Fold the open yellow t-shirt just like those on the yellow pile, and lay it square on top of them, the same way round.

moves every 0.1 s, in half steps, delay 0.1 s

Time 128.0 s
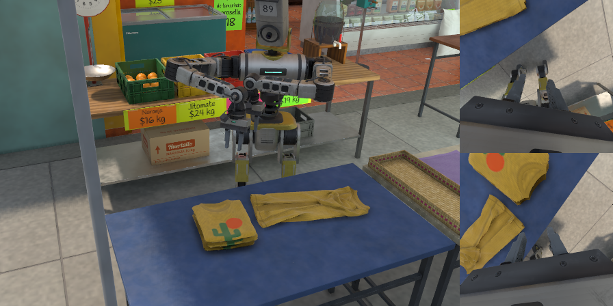C530 R503722649493598484407500536043e444655691 L520722694500600499407500537043e591668677

B502500490
B502500480
B501500469
R498498504500502500500 B500500459
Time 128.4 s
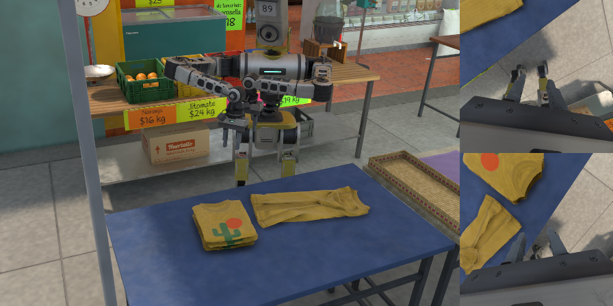C530 R499722649493598484408500539043e442655694 L519722693500600500408500540043e588668675

L498500500 B499500450
B499500442
R498500502 B500500435
B500500429
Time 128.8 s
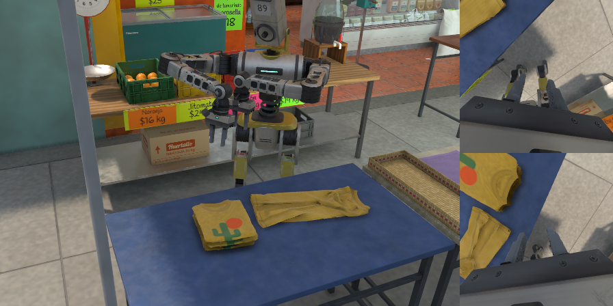C530 R484722658491598486415500553043e433655709 L509722698500600500415500552043e575668670

B500500425
B500500421
B500500419
B500500419
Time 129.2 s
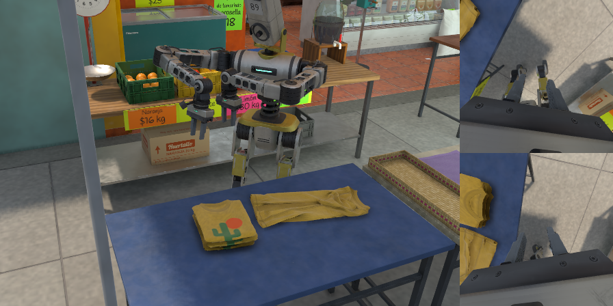C530 R462722674488598488429500570043e424655736 L496722708500600500429500570043e554668665

B500500420
B500500422
B500500425
B500500430
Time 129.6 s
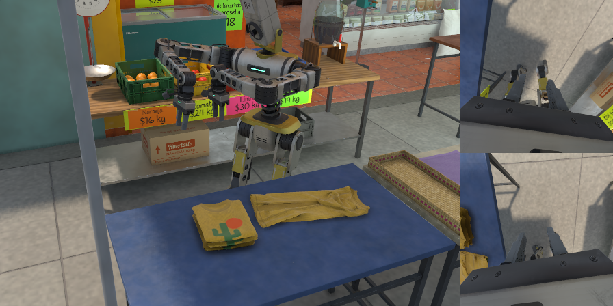C530 R442722699485598492450500587043e422655772 L483722723500600500450500586043e526668667

B500500437
B500500444
B500500452
B500500461
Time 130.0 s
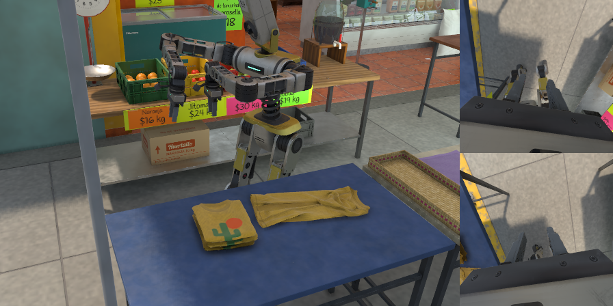C530 R432722719484598494467500594043e425655793 L477722735500600500466500594043e510668672

B500500471
R502500498 B500500481
L500500498 B500500491
R500500496 B502500502
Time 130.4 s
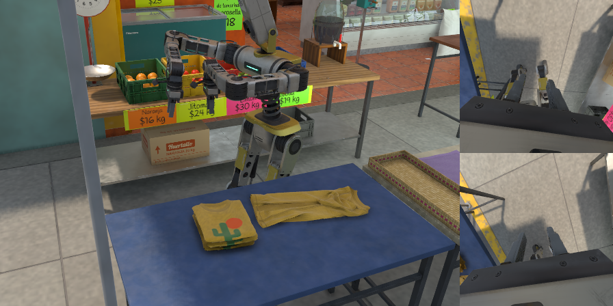C530 R429722728483598496474500597043e428655800 L475722740500600500474500597043e504668674

R500500498e502490496 B507500514
Re502490500 B513500527
R500500498500498500500 B518500539
L500500496 B523501549
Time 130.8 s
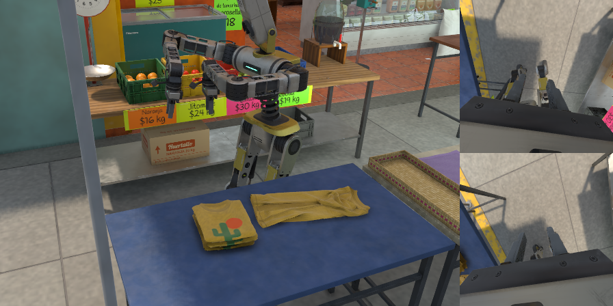C530 R428722719483598495469500595043e422654788 L474722734500600500469500595043e507668668

R500500498 B528502557
B532502565
R500502496 B535502572
B537502576
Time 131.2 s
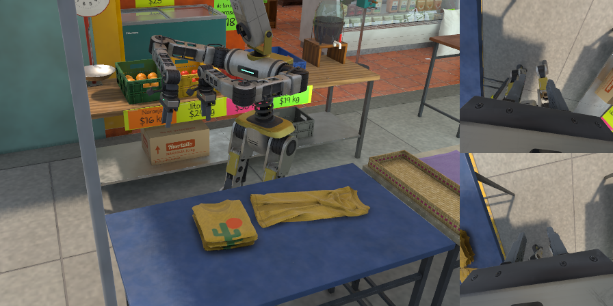C530 R429722690485598492452500588043e409654755 L471722713500600500452500588043e516668653

B538503578
B538503579
B537503578
B535503574
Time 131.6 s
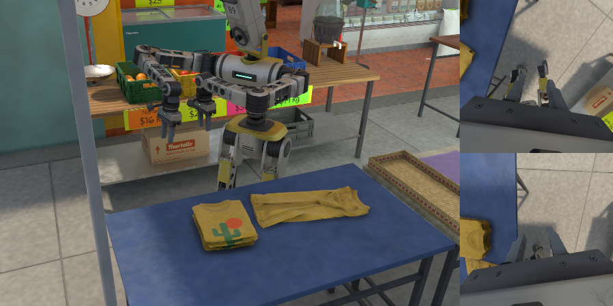C530 R436722658487598489435500576043e404654723 L472722689500600500435500576043e526668641

B533502569
B530502562
B526501553
B521501543
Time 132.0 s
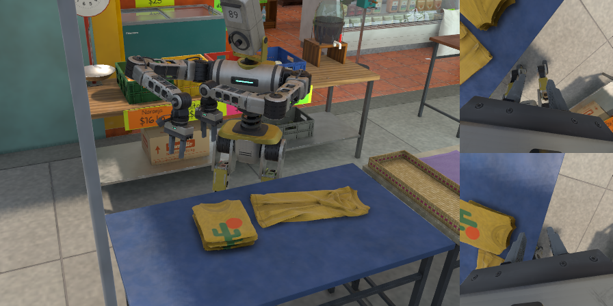C530 R451722625490599486419500559043e405654677 L479722663500600500420500560043e544668628

R498498502 B515500533
B510500521
L498500502 B504500510
R498500502 B501500507
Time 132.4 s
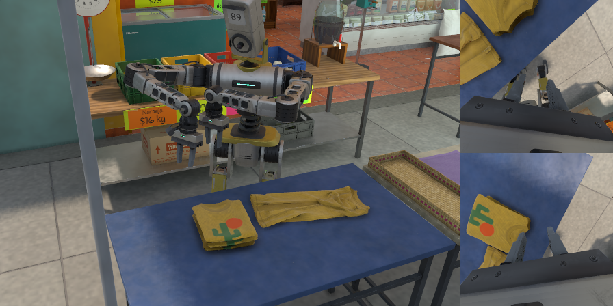C530 R458722613491598485415500552043e408654665 L483722654500600500415500552043e550668626

B499500515
B500500527
B500500540
R504500498 B500500551
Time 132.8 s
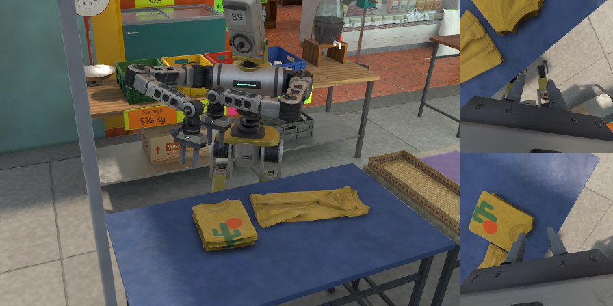C530 R462722611492598485412500548043e410654661 L486722653500600500413500549043e554668627

L502500500 B500500560
B500500567
B500500572
B500500576
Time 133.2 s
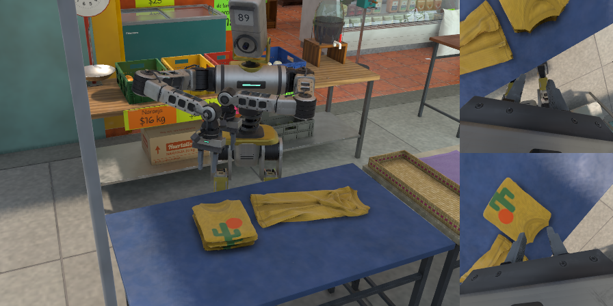C530 R485722602495598484405500530043e426654637 L500722648500600500405500530043e573668637

B500500578
B500500579
B500500576
B500500572
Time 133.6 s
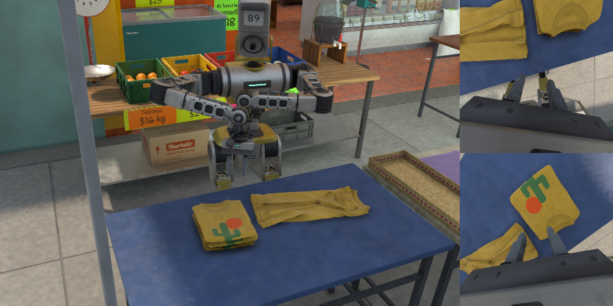C530 R513722597498598483400500507043e447654618 L517722645500600500400500508043e591668652

B500500565
B500500558
B500500548
B500500538
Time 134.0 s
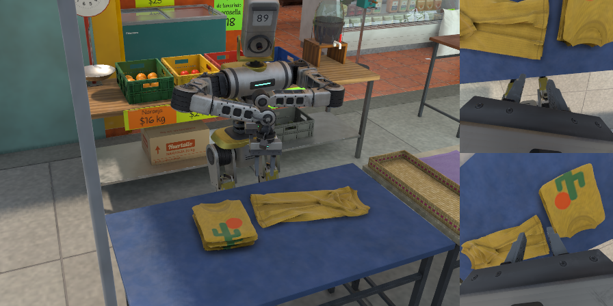C530 R534722598501598483401500490043e462654609 L529722646500600500400500491043e599668663

R498500500 B500500526
L498500500 B500500514
R496500498
hold
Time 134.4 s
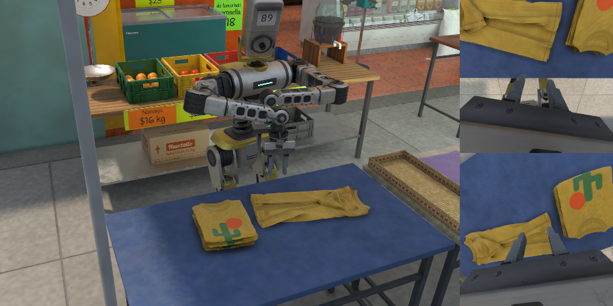C530 R544722600503598483402500481043e471654604 L535722647500600500402500482043e603668670

hold
hold
hold
R500504500 L500504500
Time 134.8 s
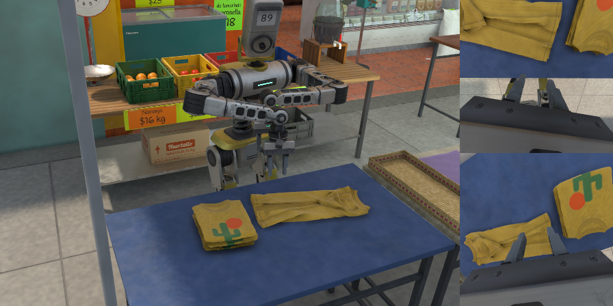C530 R543722599503598483402500482043e471654604 L535722647500600500402500482043e603668670

R500514500e500514500 L500514500e500514500
R500530500e500530500 L500528500e500530500
R500542500e500542500 L500542500e500542500
R500552500e500548500 L500552500e500548500
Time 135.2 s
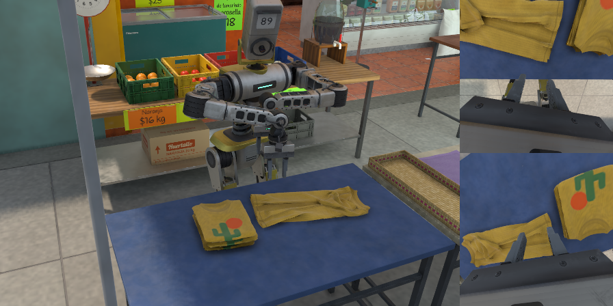C530 R543727599503598483402500482043e471657604 L535727647500600500402500482043e603671670

R500554500e502550500 L500554500e500550500
R500550500e500548500 L500550500e500548500
R500546500e500546500 L500546500e500546500
R500544500e500544500 L500544500e500544500
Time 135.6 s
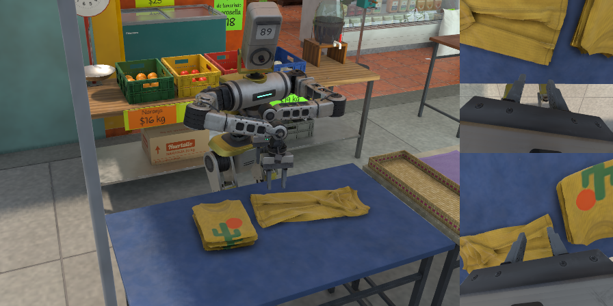C530 R543739599503598483402500482043e471670604 L535739647500600500402500482043e603684670

R500542500e500542500 L500542500e500542500
R500540500e500542500 L500540500e500542500
R500540500e500542500 L500540500e500542500
R500534500e498538500 L500534500e500538500
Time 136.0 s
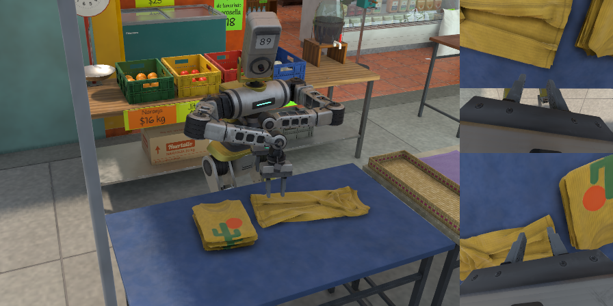C530 R543747599503598483402500482043e471677604 L535747647500600500402500482043e603691670

R500522500e498528502 L500522500e500528500
hold
hold
hold
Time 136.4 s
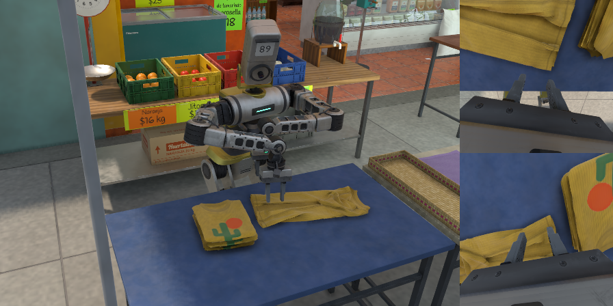C530 R543751599503598483402500482043e471683604 L535751647500600500402500482043e603697670

hold
hold
R498506500 L498506500
R496514498 L496514500
R494522496502500500500 L492522498
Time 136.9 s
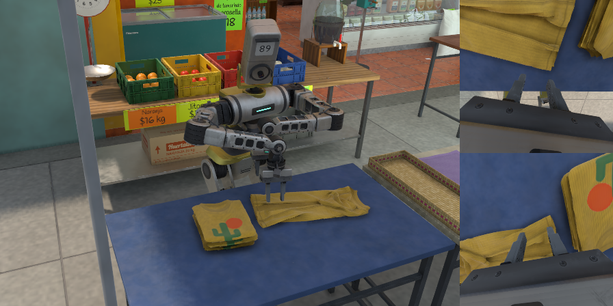C530 R543751599503598483402500482043e471683604 L535751647500600500402500482043e603697670

R492528496 L490526498
R490536496502500500500 L488534498
R492542496502500500500 L488540498
R492544496 L490542498
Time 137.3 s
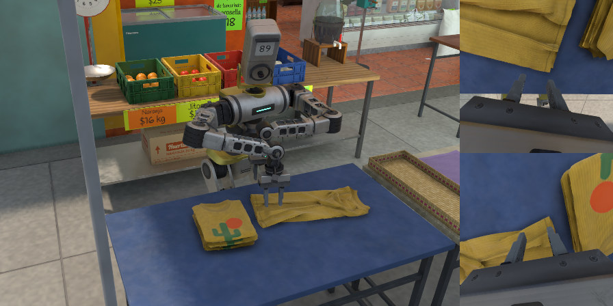C530 R541757599503599484402500482043e470686604 L533757646500600500402500482043e601700669

R494544498502500500500 L492542498
R496544500 L496542498
R498542498502500502500 L498542498
R500542500 L498544500
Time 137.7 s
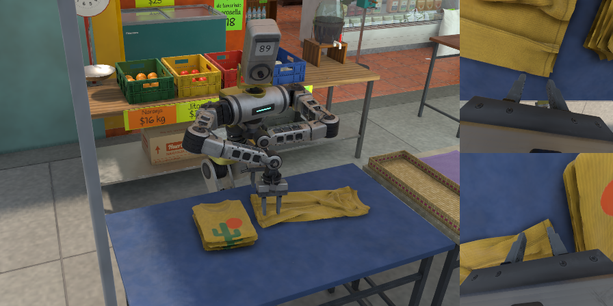C530 R540766598503599485402500482043e470691603 L531766646500600500402500482043e599705669

R500542500e510512498 L500544500
R500538500 L500538500
R500532500 L500532500
R500526500 L500524500
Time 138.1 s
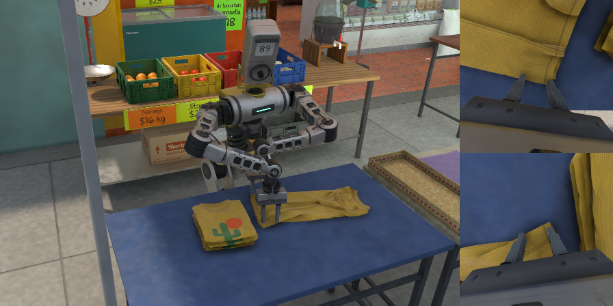C530 R540776598502599486402499482043e472695603 L531776646500600500402500482043e598710669

R500516500 L500516500500500500497
R500510500500500500497 L500510500
R498510500502500500496
hold
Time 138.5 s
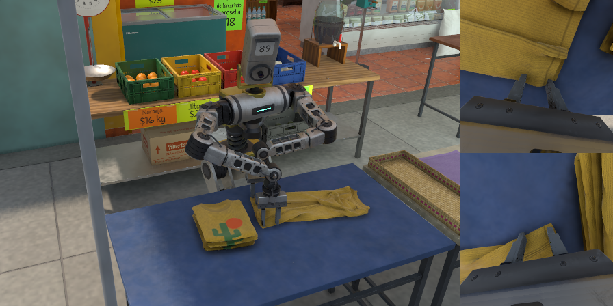C530 R540778598502599486402500482041e473696603 L531778646500600499402500482040e598711669

R498508500500500500500
hold
hold
R498508500500500500495 L502506500502500500494
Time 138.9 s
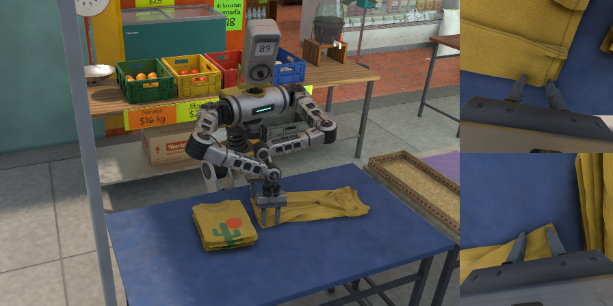C530 R540778598503599486402500482040e472696603 L531778646500600499402500482040e598711669

R500508500502500500490 L502506502502500500490
L504506502
R502508500500500502497 L504506500502500500496
L504506500
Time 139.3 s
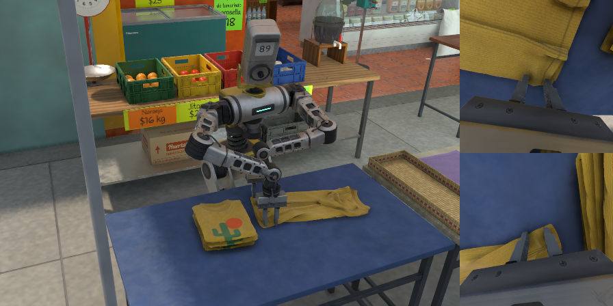C530 R541778598503599486402500481029e473696603 L531778646500600500402500482028e599711669

R502508502500500500494 L504506500500498500494
hold
R500508502500500500496 L504506502502500500496
R502508502 L506506502
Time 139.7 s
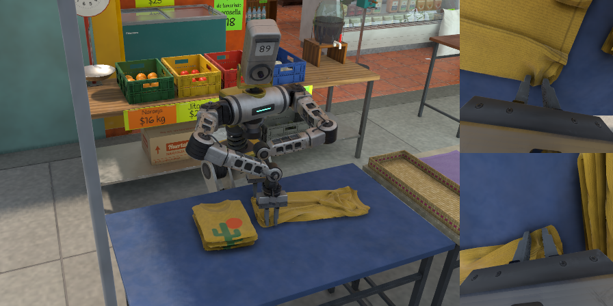C530 R541778598503599486402500482020e473696603 L531778646500600499402500482021e599711669

R502508502502500502495 L506508500502500500494
hold
R500508500500500500495 L504508502500500500495
R502508502 L506508502
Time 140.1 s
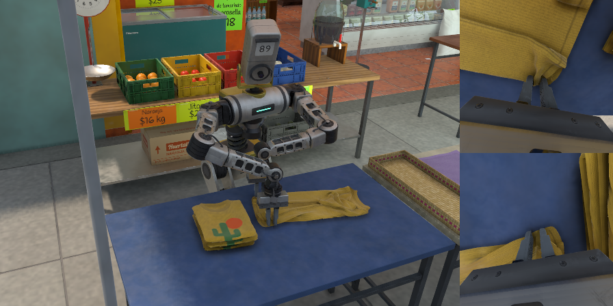C530 R542778598502599486402500482015e474696602 L532778646500600500402500482016e599711669

R500508502502500500497 L506508502502500500496
hold
R500508500 L506508502502500498495
R502508500500500502500 L506508502502500498495
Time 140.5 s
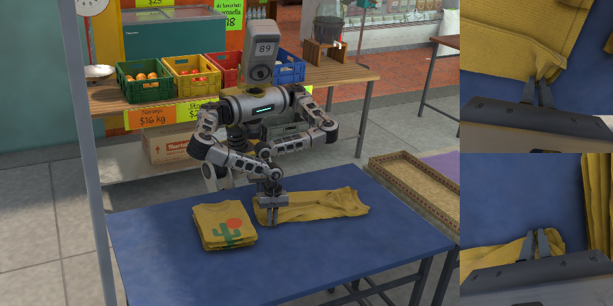C530 R542778598503599486402501482008e474696602 L532778646499600499402499482009e600711670

L506508502
R502508502500500500495
hold
L506508502502498498490
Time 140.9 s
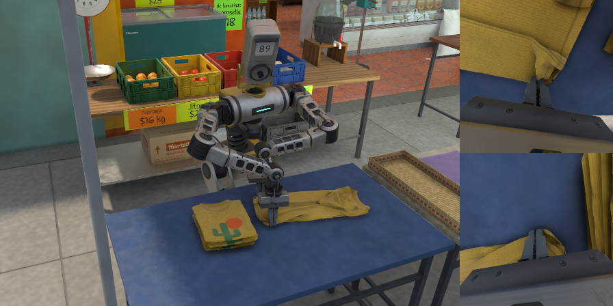C530 R542778598503599486402500482002e475696602 L532778646500600499402499482003e600711670

hold
hold
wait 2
R498502500 L506500502
R498492500 L504492502
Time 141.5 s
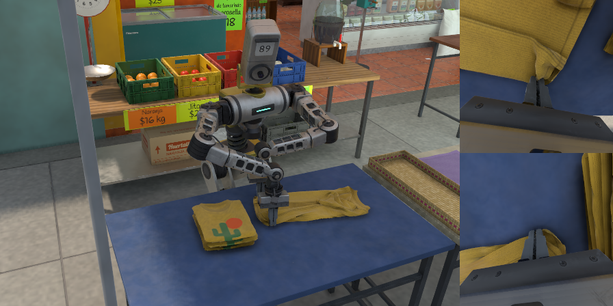C530 R542778598503599486402500482002e474696602 L533778646500600499402500482003e600711670

R496478500 L500478500
R494464500 L496466500
R494456500498500500500 L494456500
R492450498 L492450500
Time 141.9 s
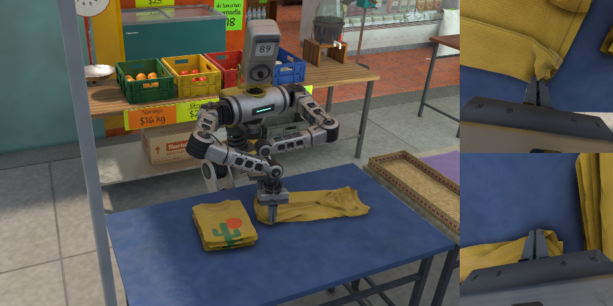C530 R542773598503599486402500482002e472693603 L533773646500600500402500481003e600707669

R490446498498500500500 L490446498
R488446498496500500500e482468507 L488446498
R486448498 L488448498
R486448498498500500500 L488448498
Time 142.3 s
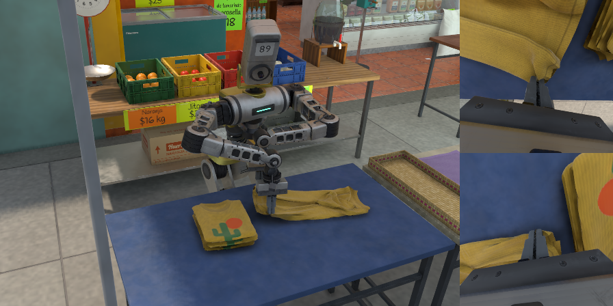C530 R540762598503599484402500482002e469689604 L531762646501600500402501481003e599703668

R488448498498500500500 L488448498
R488448498 L486446498
R490446498496500500500 L488446498
R490446498 L490448498498502500500
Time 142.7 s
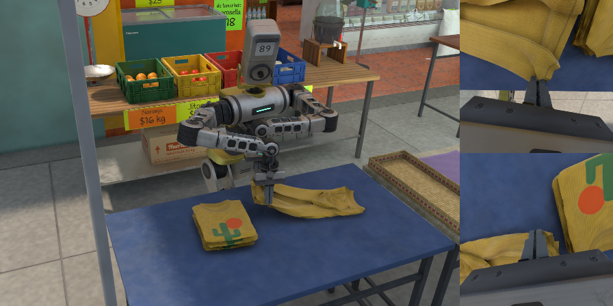C530 R537750598503598482402500482002e463683606 L528749646500600500402500481003e596696667

R492448498496500500500 L492448498
R492448498496500500500 L492446498496500500500
R492446498e488476508 L492446498
R492448498496500500500e490474510 L492448500496500498500e490458502
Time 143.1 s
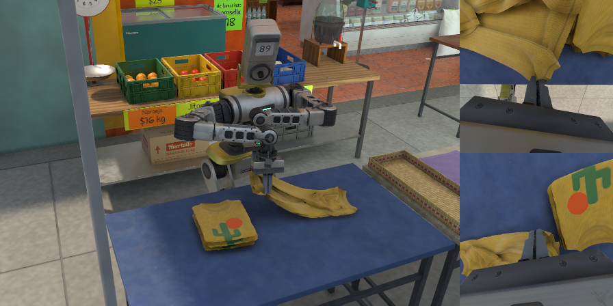C530 R535738597504598479402500482002e460679607 L526738645500600498402500482003e594689667

R494454498 L494454498e490448506
R494462500498500500500 L494462498498500500500
R498470498 L496470498
R498480498498500500500 L498480500498500500500
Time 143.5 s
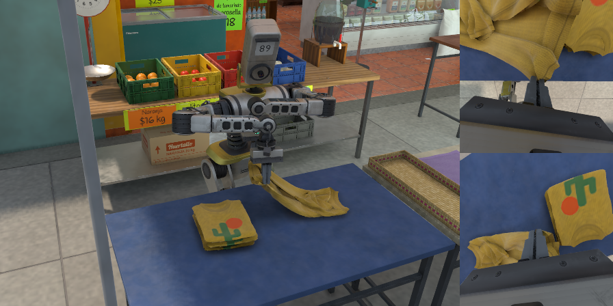C530 R534729597504597478402500482002e459676609 L525729645501600496402501482003e593682668

R500488500 L500490500
L500496500
hold
L500500500
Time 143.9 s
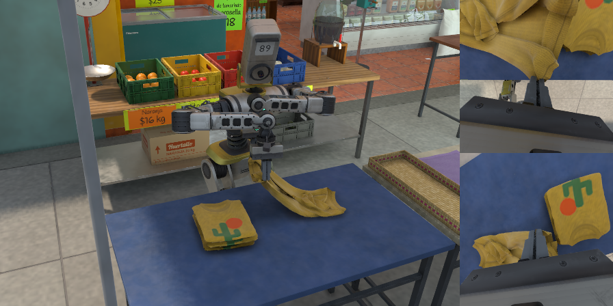C530 R533726597504597477402500482002e459675609 L524726645501600495402500482003e592680668

hold
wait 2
R508502502 L508500502
R516502504 L516502504
R528502505 L528502507500500502500
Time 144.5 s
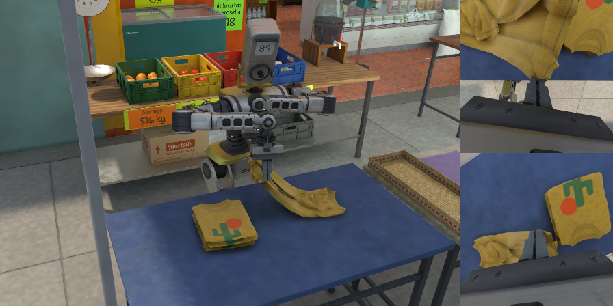C530 R535727598504597477402499482002e461674609 L526727645501600495402500482003e594681669

R536504509 L536504509
R546506511498500502500 L546506511500500502500
R552508512 L552508510500500502500
R556512514498500504500 L556512512500500504500
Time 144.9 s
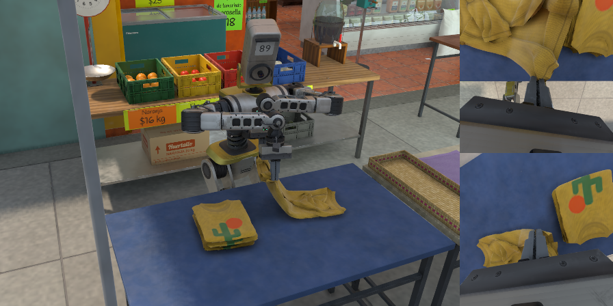C530 R543728599503597476402498482002e468673607 L534728647500600495402499482003e601682671

R556516514e564492498 L556516512500500504500
R554518512500500504500e562494500 L554520512500500504500
R550520512e560500502 L550522512
R548526513498500502500 L548526513498500502500
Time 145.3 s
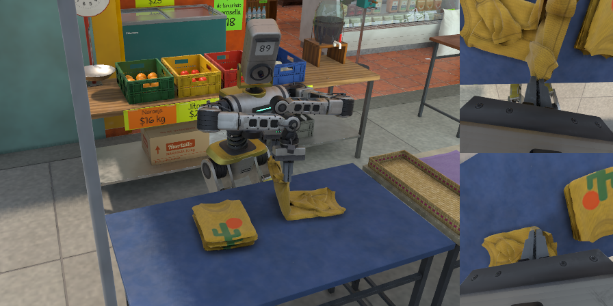C530 R555731602500597476402495482002e482672607 L546731650497600495402496482003e613685677

R546530511498500502500 L546528511498500504500
R544532511498500504500 L544532509
R542536511 L544536507500500502500
R540540509498498502500 L542540509500500504500
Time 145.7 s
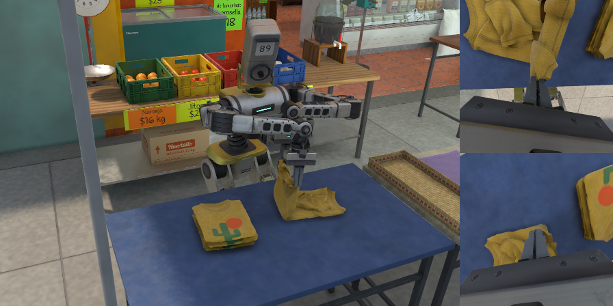C530 R565738605498597475402493482002e494674608 L556738652495600494402493482003e623691684

R540542507498498502500 L540540509
R542542509498500502500 L540542509500500504500
R542542509498500502500 L542542509
R542540509498500504500 L542540507498500502500
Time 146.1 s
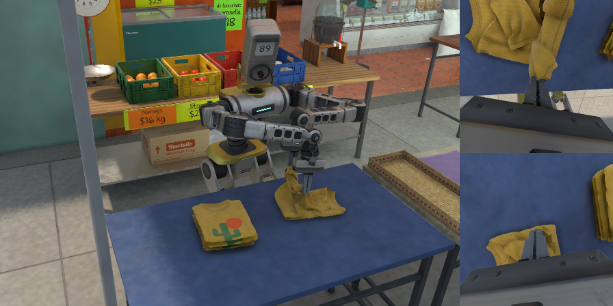C530 R575748607496596473402491482002e507680610 L566748654492599494402491482003e633699694

R542540509e553520518 L542540507498498502500
R542538509498500502500 L542538509500498504500
R542538507 L544538509500500504500
R542538507500500502500 L544538507
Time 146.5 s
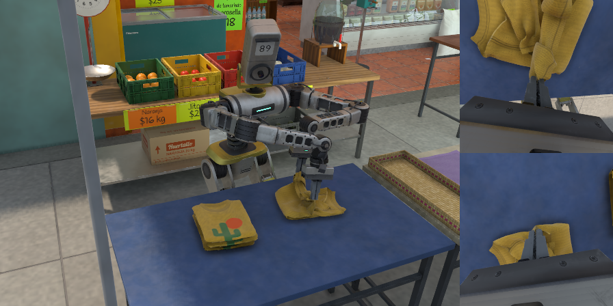C530 R584756609494596472402488482002e518686614 L575756656489599493402488482003e638704704

R544536507500500502500 L544536507498500502500
R544536509500500502500 L544536507
R544536509 L544536509500500502500
R540532507 L540530507
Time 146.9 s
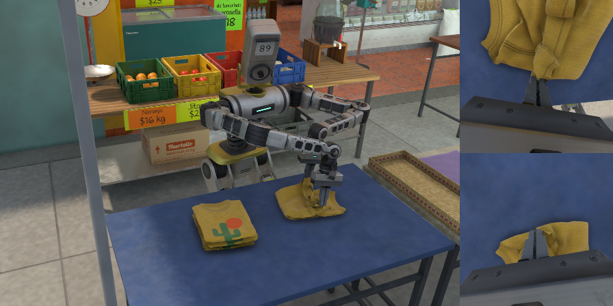C530 R592763610492596473403487482002e526691619 L583763658488599492403487482003e641707711

R534524507498500500500 L534524507
R526516505 L526518505
R518512503 L518512503
R510506500 L510506502
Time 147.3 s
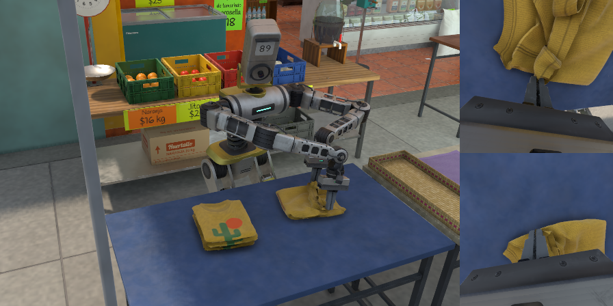C530 R599768612492596472403486482002e533697625 L590768659488599492403486482003e643709718

hold
hold
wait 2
R500502500 L500502500
R502508504502500502500 L502508498
